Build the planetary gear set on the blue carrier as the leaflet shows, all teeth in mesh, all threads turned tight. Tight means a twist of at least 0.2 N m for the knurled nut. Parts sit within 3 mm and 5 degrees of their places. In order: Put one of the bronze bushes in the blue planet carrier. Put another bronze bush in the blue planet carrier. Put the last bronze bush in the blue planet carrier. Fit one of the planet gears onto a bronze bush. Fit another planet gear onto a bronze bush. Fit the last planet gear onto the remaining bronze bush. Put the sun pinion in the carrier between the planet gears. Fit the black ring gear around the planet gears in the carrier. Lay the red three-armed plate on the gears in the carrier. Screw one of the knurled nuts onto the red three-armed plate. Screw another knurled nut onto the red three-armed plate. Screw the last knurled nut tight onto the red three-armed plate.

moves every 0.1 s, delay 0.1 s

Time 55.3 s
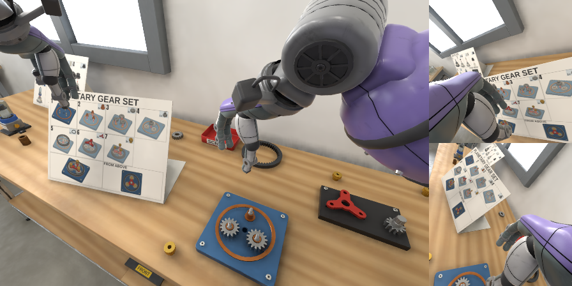C536 R511556319499600500456500590055t515511624i524582626m506582625r490540566e584541270 L426541345499600499533500406028t515475625i524432626m506432625r490460566e384524275 E526536

R507497498500502500500
R515494496500504500500
R527490494500508499500
R536488492500511499500
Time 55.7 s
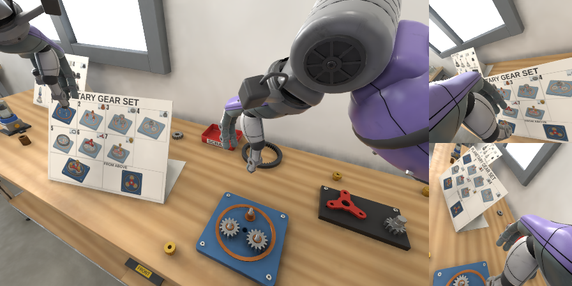C536 R515554318499600500460500592055t515511624i524582626m506582625r490540566e588540267 L426541345500600500533500406028t515475625i524432626m506432625r490460566e384524275 E526536

R542486491500514500500
R545485490500516500500
R546484489500518499500
R545484489500518499500e522487478
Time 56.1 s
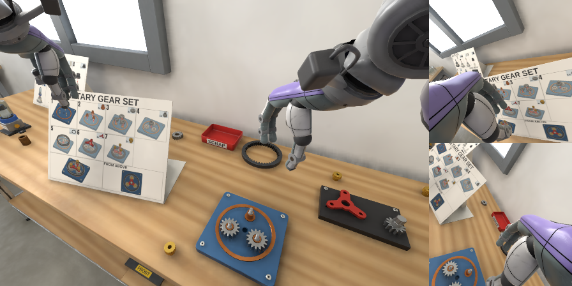C536 R533548314499600501480499598055t515511624i524582626m506582625r490540566e598538259 L426541345500600500533500406028t515475625i524432626m506432625r490460566e384524275 E526536

R546484490500518499500e524479473
R547484490499517500500e523478471
R544485490499515500500e520484473
R540486491500513499500e517482473
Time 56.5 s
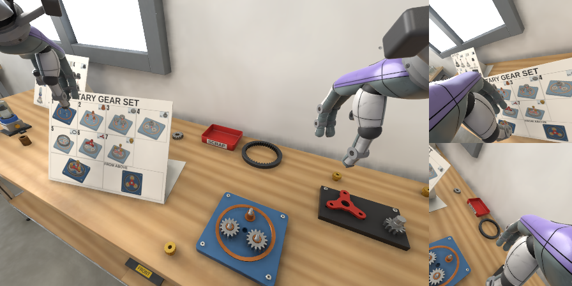C536 R550543310500600501503499600055t515511624i524582626m506582625r490540566e606532250 L426541345500600500533500406028t515475625i524432626m506432625r490460566e384524275 E526536

R531489493500510499500e512486479
R521492495500506500500e507492486
R511497498499503500500
hold
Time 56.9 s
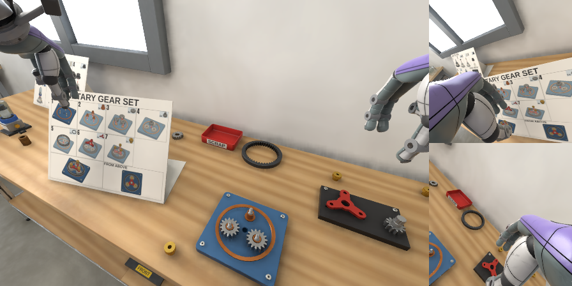C536 R564538307500600500518500598055t515511624i524582626m506582625r490540566e611527241 L426541345500600500533500406028t515475625i524432626m506432625r490460566e384524275 E526536

hold
hold
hold
B501502500
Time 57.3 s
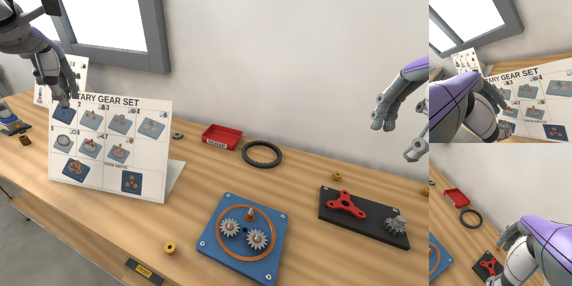C536 R565538307500600500518500598055t515511624i524582626m506582625r490540566e611527241 L426541345499600500533500406028t515475625i524432626m506432625r490460566e384524275 E526536

B504506500
B507511500
B509515499
B512519499
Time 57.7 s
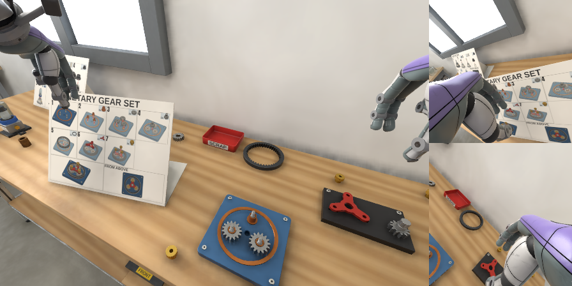C536 R565538307500600500518500598055t515511624i524582626m506582625r490540566e611527241 L426541345499600500533500406028t515475625i524432626m506432625r490460566e384524275 E526536

B514523499
B517527500
B519530500
B520532499
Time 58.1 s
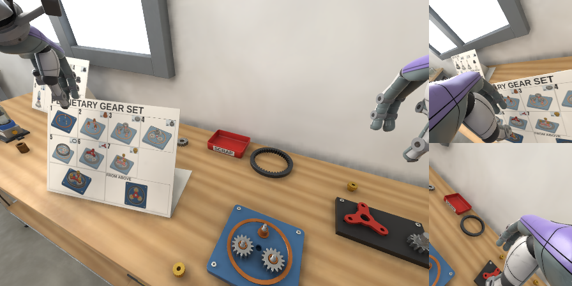C536 R565538307500600500518500598055t515511624i524582626m506582625r490540566e611527241 L426541345499600500533500406028t515475625i524432626m506432625r490460566e384524275 E526536

B521534499
B523536499
B524538499
B524538499
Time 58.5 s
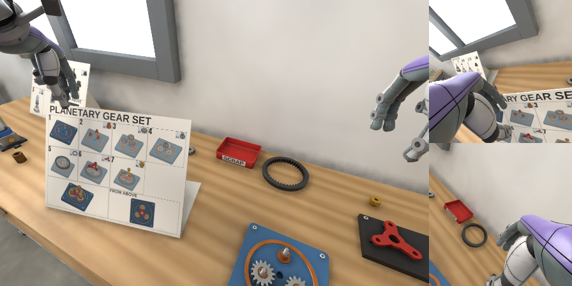C536 R565538307500600500518500598055t515511624i524582626m506582625r490540566e611527241 L426541345499600500533500406028t515475625i524432626m506432625r490460566e384524275 E526536

B524539499
B524539500
B524539499
B523537499
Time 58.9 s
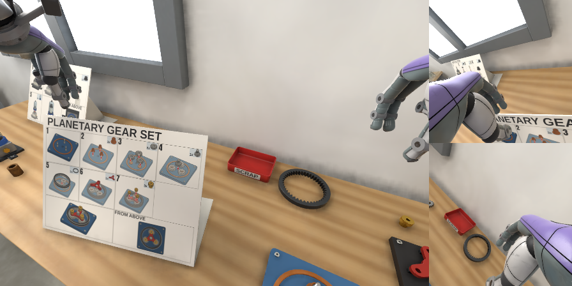C536 R565538307500600500518500598055t515511624i524582626m506582625r490540566e611526241 L426541345500600500533500406028t515475625i524432626m506432625r490460566e384524275 E526536

B522535499
B521534500
B519531500
B518528499
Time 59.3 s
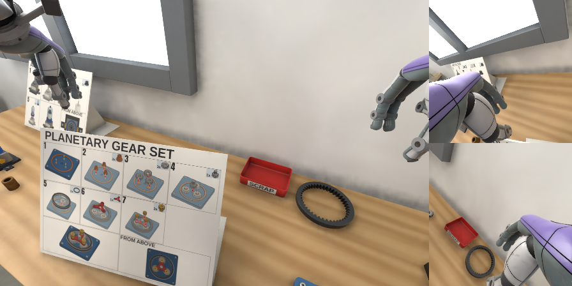C536 R565538307500600500518500598055t515511624i524582626m506582625r490540566e611526241 L426541345500600500533500406028t515475625i524432626m506432625r490460566e384524274 E526536

B516524499
B513521499
B511517500
B508513500
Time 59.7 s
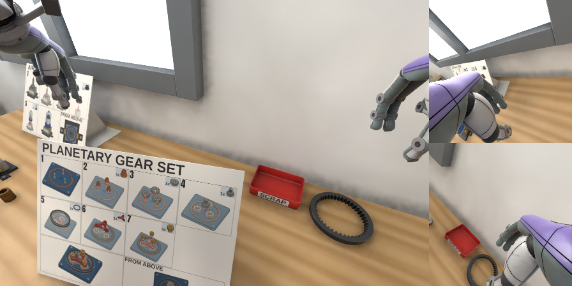C536 R565538307500600500518500598055t515511624i524582626m506582625r490540566e611526241 L426541345500600499533500406028t515475625i524432626m506432625r490460566e384524274 E526536

B505509500
hold
hold
hold
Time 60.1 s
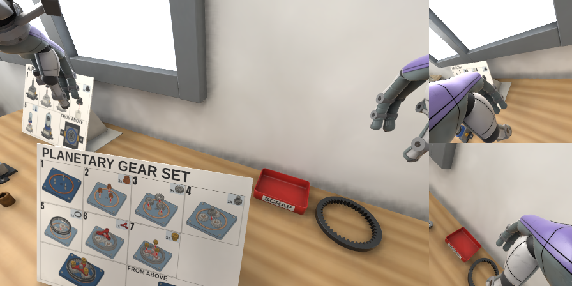C536 R565538307500600500518500598055t515511624i524582626m506582625r490540566e611526241 L426541345500600500533500406028t515475625i524432626m506432625r490460566e384524275 E526536

hold
hold
hold
Le499494496
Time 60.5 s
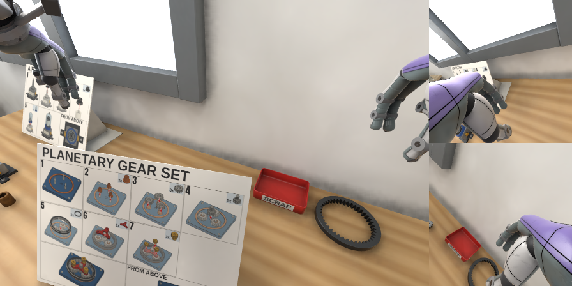C536 R565538307500600500518500598055t515511624i524582626m506582625r490540566e611526241 L426541345500600500533500406028t515475625i524432626m506432625r490460566e384524275 E526536

Le499487492
Le499480488
L500500500e500476486
Le502470484
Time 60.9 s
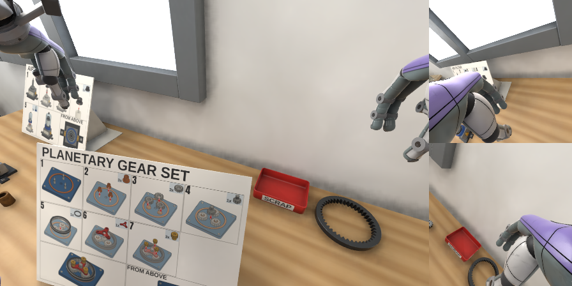C536 R565538307500600500518500598055t515511624i524582626m506582625r490540566e611526241 L426541345499600499533500406028t515475625i524432626m506432625r490460566e384516270 E526536

Le504466482
Le507463481
Le510462481
Le513463482
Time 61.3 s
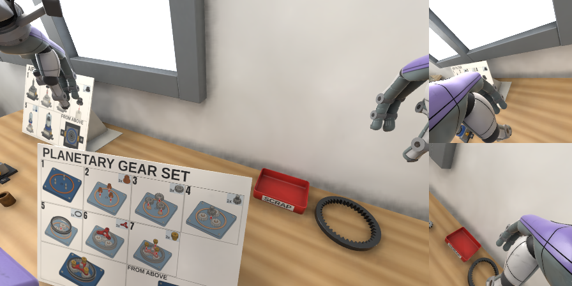C536 R565538307500600500518500598055t515511624i524582626m506582625r490540566e611527241 L426541345499600499533500406028t515475625i524432626m506432625r490460566e387501263 E526536

Le513469486
hold
hold
hold
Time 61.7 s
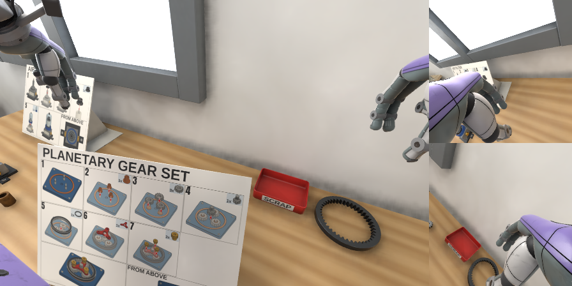C536 R565538307500600500518500598055t515511624i524582626m506582625r490540566e611527241 L426541345499600500533500406028t515475625i524432626m506432625r490460566e390494260 E526536

hold
hold
L507505501500504500500t500505500i500495500m500495500
L514511502500508500500t500510500i500490500m500489500
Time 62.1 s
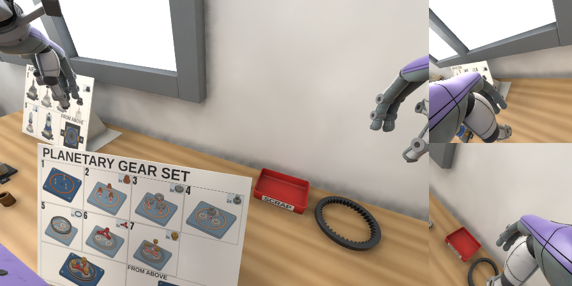C536 R565538307500600500518500598055t515511624i524582626m506582625r490540566e611527241 L427542345499600500531500405030t515476625i524431626m506431625r490460566e390494260 E526536

L524519503500515500500t500513500i500487500m500487500
L532524504500521500500
L539530505500526500500
L540531506500529500500
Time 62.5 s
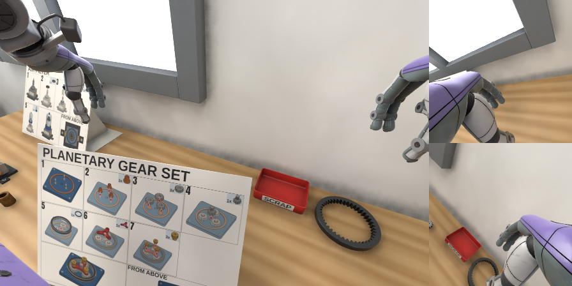C536 R565538307500600500518500598055t515511624i524582626m506582625r490540566e611527241 L440551347499600500503500400055t515488625i524418626m507418626r490460566e389501267 E526536

L538530506500530499500
L537529505500530499500
L536527505500530499500e501532526
L535526505500529500500
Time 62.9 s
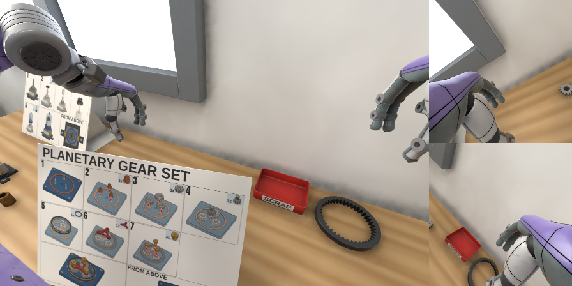C536 R565538307500600500518500598055t515511624i524582626m506582625r490540566e611527241 L456564349499600500460499408056t515488625i524418626m507418626r490460566e388513279 E526536

L531524504500526499500e505532524
L526521504500523499500e510502518
L526520504500524500500e516477517
L530523504500527500500
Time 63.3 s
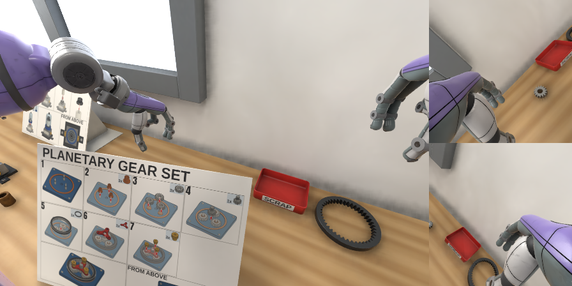C536 R565538307500600500518500598055t515511624i524582626m506582625r490540566e611527241 L468573351499600500429499430056t515488625i524418626m507418626r490460566e393516288 E526536

L533525505500528499500
L535527506500530499500
L535526506500530499500
L538528505500530499500
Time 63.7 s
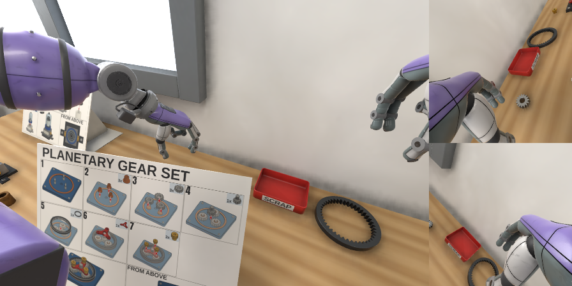C536 R565538307500600500518500598055t515511624i524582626m506582625r490540566e611526241 L482584353499600500406498465056t515488625i524418626m506418626r490460566e406513301 E526536

L539529505500530499500
L539532505500531499500
L536534504500529499500
L531537503500526499500
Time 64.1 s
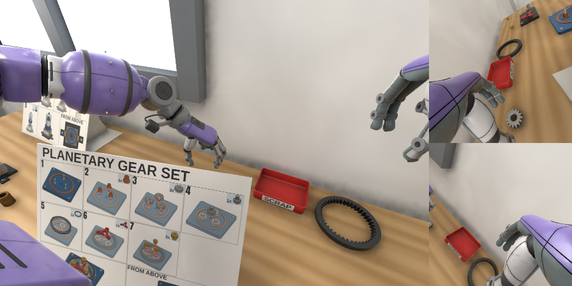C536 R565538307500600500518500598055t515511624i524582626m506582625r490540566e611526241 L497597355499600499400499508056t515488625i524418626m507418626r490460566e423521315 E526536

L524536502500522499500
L514528501501516499500
L506519500501510499500
L501509500
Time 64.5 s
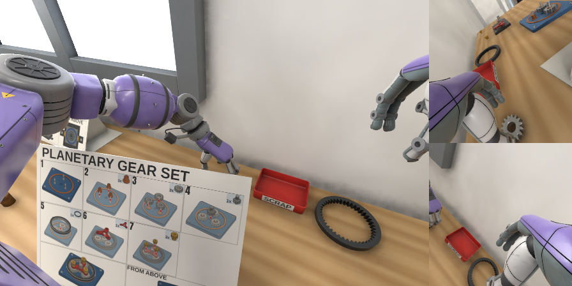C536 R565538307500600500518500598055t515511624i524582626m506582625r490540566e611526241 L504610355500600500406500533056t515488625i524418626m507418626r490460566e435531320 E526536

L500502500500501500500
hold
hold
L500506501
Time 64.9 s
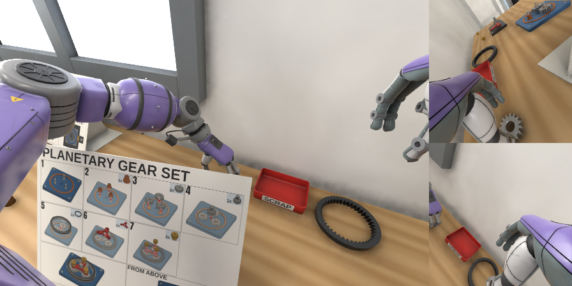C536 R565538307500600500518500598055t515511624i524582626m506582625r490540566e611526241 L504610355500600500406500534056t515488625i524418626m507418626r490460566e435532321 E526536

L500511503
L500516503
L499517504
L499516502
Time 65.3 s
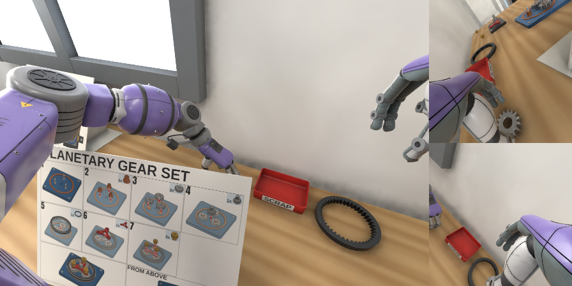C536 R565538307500600500518500598055t515511624i524582626m506582625r490540566e611527241 L504616357500600500406500534056t515488625i524418626m507418626r490460566e437536321 E526536

L500512501t500496500i500503500m500503500
L500508500t500494500i500505500m500505500
L500505500i500505500m500505500
Lt500495500i500505500m500505500
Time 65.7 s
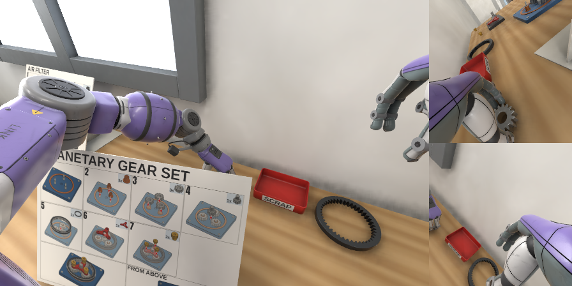C536 R565538307500600500518500598055t515511624i524582626m506582625r490540566e611526241 L504620357500600500406500534047t515484625i524422626m506422626r490460566e438538321 E526536

Lt500496500i500506500m500505500
L500500500t500501500i500503500m500501500
Lt500496499m500502499
Lt501490498i499503499m500504498r500500497
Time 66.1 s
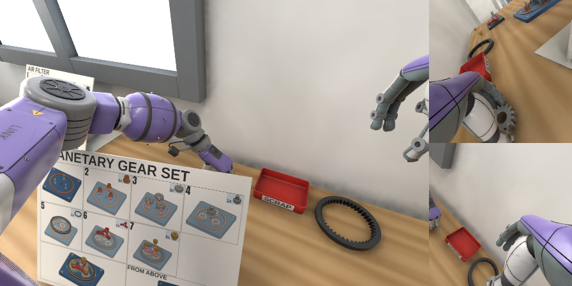C536 R565538307500600500518500598055t515511624i524582626m506582625r490540566e611526241 L504620357500600500406500534045t515484625i524425626m507424626r490460566e438538321 E526536

Lt501487498i499505499m500505499
Lr500500497
Lt501488498i499507499m499506499r500500497
L500498500
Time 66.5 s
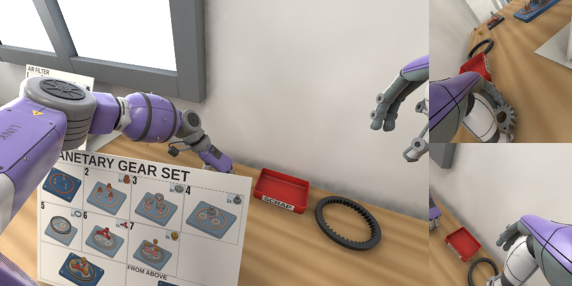C536 R565538307500600500518500598055t515511624i524582626m506582625r490540566e611526241 L504620357500600500406500534042t515482624i524425625m507425625r490460562e438538321 E526536

L500492500r500500497
L500482500500499500500
L501468500500494500500i500506499r500499497
L501457500500488500500
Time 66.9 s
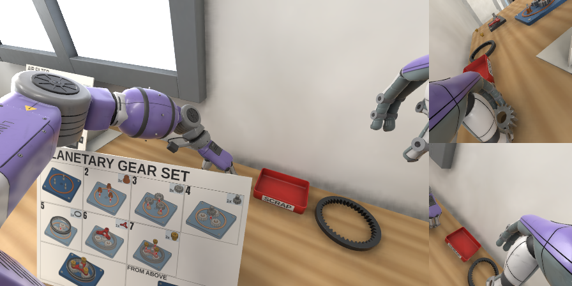C536 R565538307500600500518500598055t515511624i524582626m506582625r490540566e611526241 L504613357500600500405500531042t515482624i523425625m506425625r490459559e436533321 E526536

L501448500500480500500
L501446499500474500500t500489498r500499498
L502447499500470500500
L503450500499470500500e491450483
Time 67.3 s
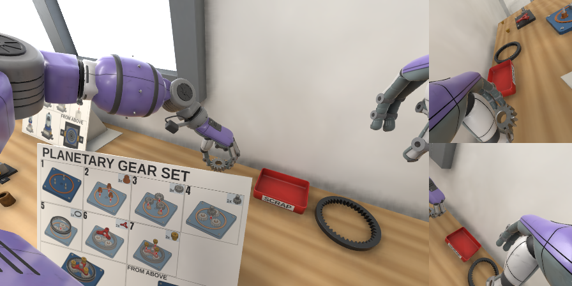C536 R565538307500600500518500598055t515511624i524582626m506582625r490540566e611527241 L505591357500600500400500496042t515482624i524425625m506425625r490458556e427517316 E526536

L504450500499469500500e500445481
L505452499500470500500e509444479
L506452499500469500500e512447476
L506451500500469500500e514453475
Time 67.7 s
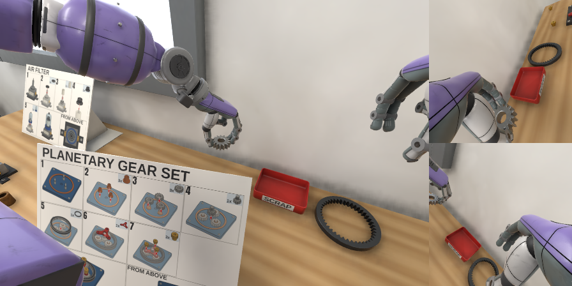C536 R565538307500600500518500598055t515511624i524582626m506582625r490540566e611527241 L507571357500600500412500453042t515482624i524425625m506425625r490458556e429494307 E526536

L506449500500469500500e515459475
L506449500500469500500e514466477
L506451499499472500500e511476483
L506453499500475500500e508486489
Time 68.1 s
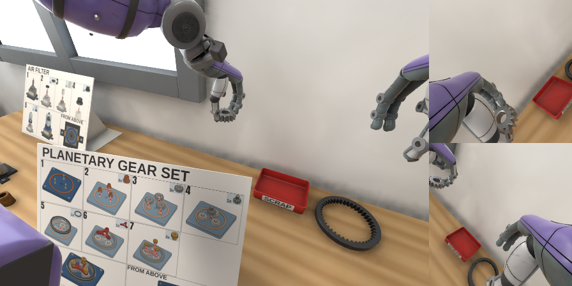C536 R565538307500600500518500598055t515511624i524582626m506582625r490540566e611526241 L509553357500600500436500423042t515482624i524425625m506425625r490458556e433482299 E526536

L505463500500481500500e505493495
L503476500500489500500e503498499
L501487500500495500500e502500500
Le501501501
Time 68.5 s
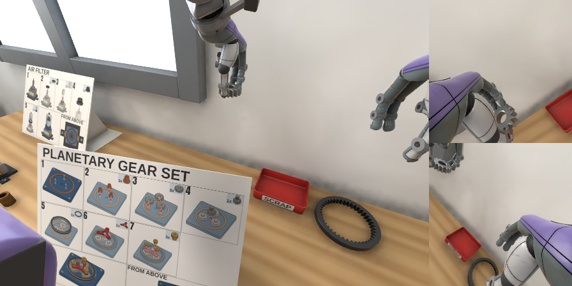C536 R565538307500600500518500598055t515511624i524582626m506582625r490540566e611527241 L510539356500600500456500410042t515482624i524425625m506425625r490458556e435478296 E526536

hold
L501500500500500500500
hold
hold
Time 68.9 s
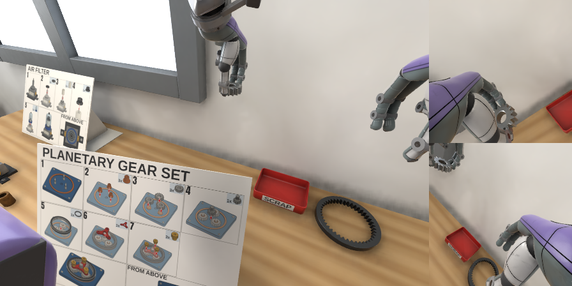C536 R565538307500600500518500598055t515511624i524582626m506582625r490540566e611527241 L510539356500600500456500410042t515482624i524425625m506425625r490458556e435478296 E526536

L500499500
B499498500
B499494500
B498489500
B498485500
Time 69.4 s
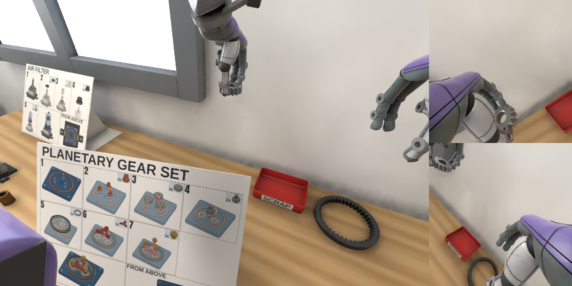C536 R565538307500600500518500598055t515511624i524582626m506582625r490540566e612526241 L511539356500600500456500410042t515482624i524425625m506425625r490458556e436478296 E526536

B497481501
B496477501
B495473501
B495470501
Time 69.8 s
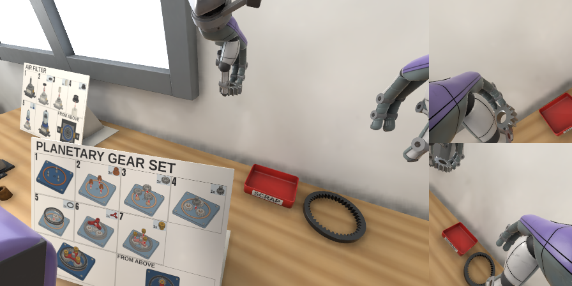C536 R565538307500600500518500598055t515511624i524582626m506582625r490540566e612526241 L511539356500600500456500410042t515482624i524425625m506425625r490458556e436478296 E526536

B495467501
B494465501
B494463501
L500499499 B494463501
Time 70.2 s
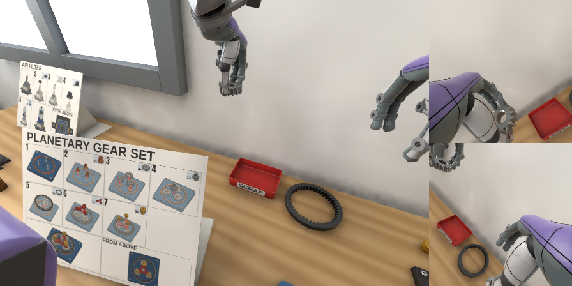C536 R565538307500600500518500598055t515511624i524582626m506582625r490540566e611526241 L510539356500600500456500410042t515482624i524425625m506425625r490458556e435478296 E526536

B494462501
B493461501
B494461501
B494462501
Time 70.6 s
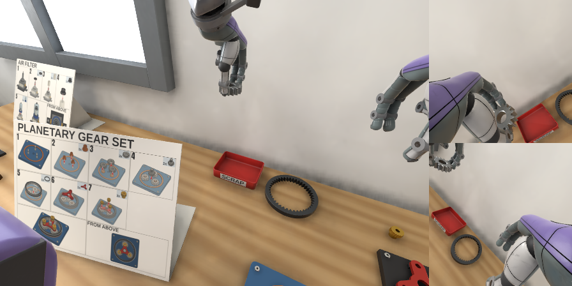C536 R565538307500600500518500598055t515511624i524582626m506582625r490540566e611527241 L510538356500600500456500410042t515482624i524425625m506425625r490458556e435478296 E526536

B494463501
B494465501
B495468500
B495470500
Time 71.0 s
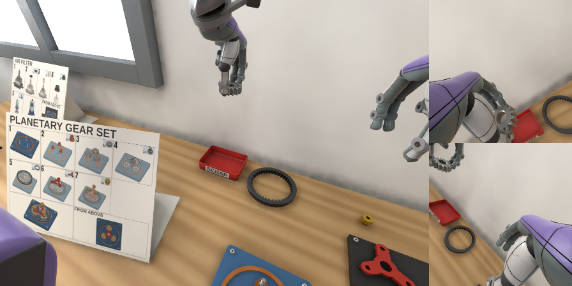C536 R565538307500600500518500598055t515511624i524582626m506582625r490540566e610527242 L510538356500600500456500410042t515482624i524425625m506425625r490458556e434478297 E526536

B495472501
Lt499489498m500506498r500499500 B496476501
B497480501
B497484500
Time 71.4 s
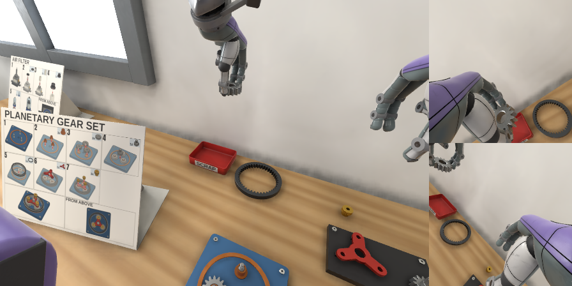C536 R565538307500600500518500598055t515511624i524582626m506582625r490540566e611527241 L510538356500600500456500410042t514482624i524425625m506425625r490457556e435478296 E526536

B498488500
B499492500
Lt502488498
hold
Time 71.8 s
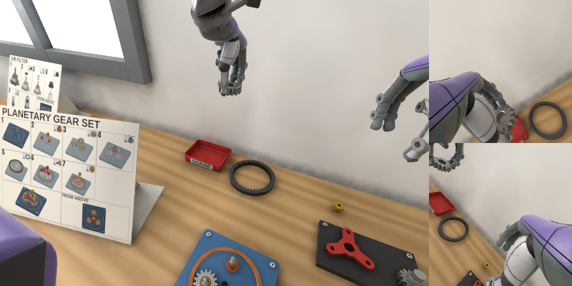C536 R565538307500600500518500598055t515511624i524582626m506582625r490540566e611527241 L510538356500600500456500410042t513482624i524426625m506425625r490457556e435478296 E526536

hold
hold
hold
hold
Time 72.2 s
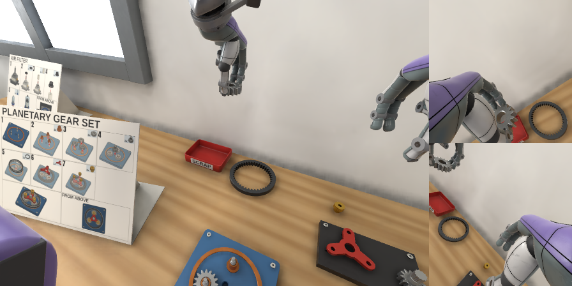C536 R565538307500600500518500598055t515511624i524582626m506582625r490540566e611527241 L510538356500600500456500410042t514482624i524425625m506425625r490457556e435478296 E526536

hold
hold
R500503500e499506503 L500503500
R500511501e497524511 L501511501e498513505
R500520501499500500500e495539517 L501520501499500500500e497524508
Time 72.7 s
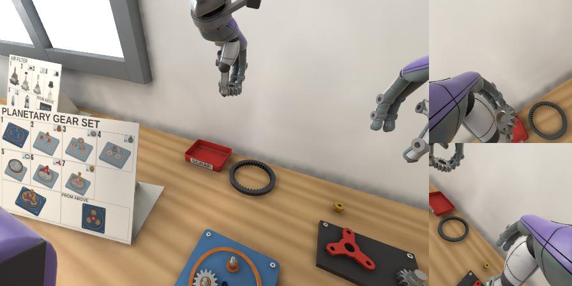C536 R564539307500600500518500598055t515511624i524582626m506582625r490540566e611529242 L510539356500600500456500410042t514482624i524425625m506425625r490457556e435479297 E526536

R500524501e495544518 L500524501e496528507
R500519500e494539517 L499518500500500500500e495526504
R500512498e494530514 L499510498e496518502
R499503498501500500500e494517510 L499501498501500500500e497508500
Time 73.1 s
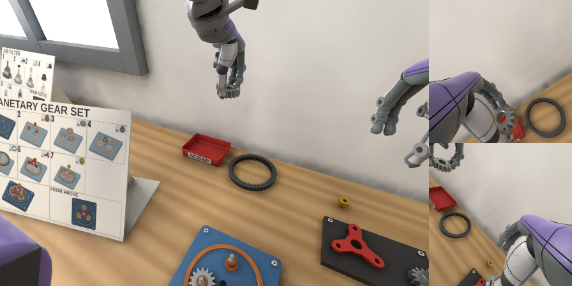C536 R563538304500600499518501598055t515511624i524582626m506582625r490540566e607536247 L509538354500600499456499410042t514482624i524425625m506425625r490457556e432480296 E526537

Re496505505
R500500500
hold
hold
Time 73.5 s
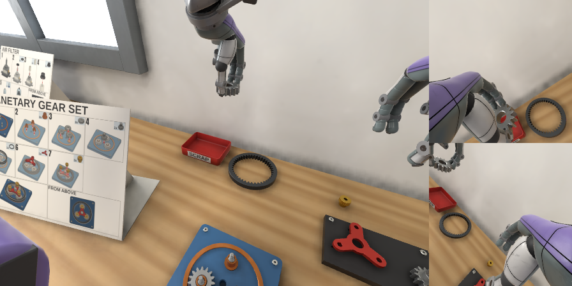C536 R563537304500600500518500598055t515511624i524582626m506582625r490540566e606538248 L509538353500600500456500410042t514482624i524425625m506425625r490457556e432480296 E526536

E499503
E490521
E477550
E465576
E461585
